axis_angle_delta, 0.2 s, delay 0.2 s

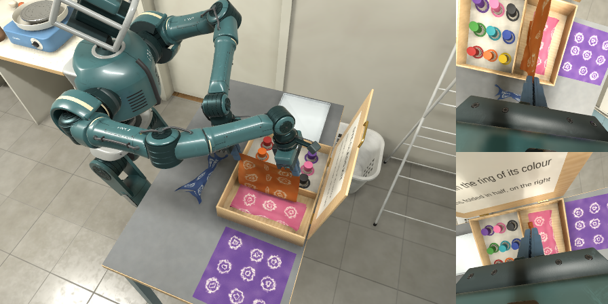R 655 -73 230, 31 -1 -95, -1 -100 0, 2. L 469 -79 231, 27 0 -96, -1 -100 0, 2. Base. Camera 720 -674 1091, -26 55 -79, 93 37 -5

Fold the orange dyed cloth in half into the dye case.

right position: -0.1 -2.9 -2.9; gripper: 0.0
left position: 0.0 -2.9 -3.0; rotation: -0.87 -0.38 0.31 0.1; gripper: 0.0
